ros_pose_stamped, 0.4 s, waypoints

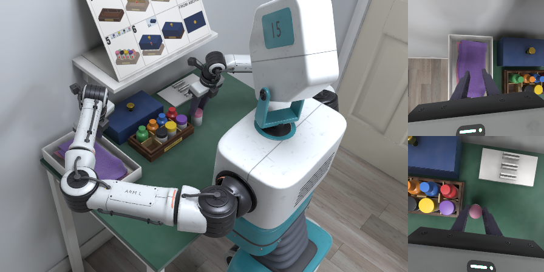R 511 -262 67, 25 -2 -97, -8 -100 0, 39. L 602 150 141, 30 -12 -95, 10 -98 15, 37. Base. Camera -263 754 1194, 41 -58 -70, -76 -64 8
right_pose: {position: {x: 0.5112, y: -0.2622, z: 0.0672}, orientation: {x: 0.991, y: -0.039, z: 0.126, w: 0.004}}
right_gripper: {position: 0.0394}
left_pose: {position: {x: 0.6023, y: 0.1500, z: 0.1415}, orientation: {x: 0.985, y: 0.061, z: 0.149, w: 0.069}}
left_gripper: {position: 0.0370}
base: {forward: 0.0000, left: 0.0000, turn_left: 0.000}

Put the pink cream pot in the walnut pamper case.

right_pose: {position: {x: 0.5112, y: -0.2627, z: 0.0797}, orientation: {x: 0.991, y: -0.039, z: 0.126, w: 0.004}}
right_gripper: {position: 0.0349}
left_pose: {position: {x: 0.6023, y: 0.1500, z: 0.1414}, orientation: {x: 0.985, y: 0.061, z: 0.149, w: 0.069}}
